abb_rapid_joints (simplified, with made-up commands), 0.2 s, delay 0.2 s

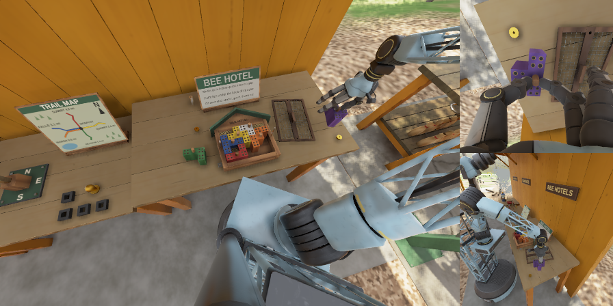R joints 46 35 47 104 -27 55 -96, 686 -114 154, -1 5 -100, -31 95 5, 9, tips 0 -18 174, 30 103 173, 0 14 175, -30 96 176. Torso joints 451. Base. Camera -3 224 759, 39 14 -91, 34 -94 0
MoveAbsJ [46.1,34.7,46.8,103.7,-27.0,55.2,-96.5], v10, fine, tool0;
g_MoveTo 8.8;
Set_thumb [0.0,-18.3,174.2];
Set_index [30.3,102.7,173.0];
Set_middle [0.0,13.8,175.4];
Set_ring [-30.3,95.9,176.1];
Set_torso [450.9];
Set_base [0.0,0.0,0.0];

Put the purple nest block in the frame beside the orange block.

MoveAbsJ [45.0,29.0,45.5,109.1,-22.5,51.9,-79.9], v150, fine, tool0;
g_MoveTo 0.0;
Set_thumb [0.0,3.0,164.2];
Set_index [30.3,99.2,174.3];
Set_middle [0.0,-17.9,158.2];
Set_ring [-30.3,95.4,176.4];
Set_base [-0.1,0.0,0.0];
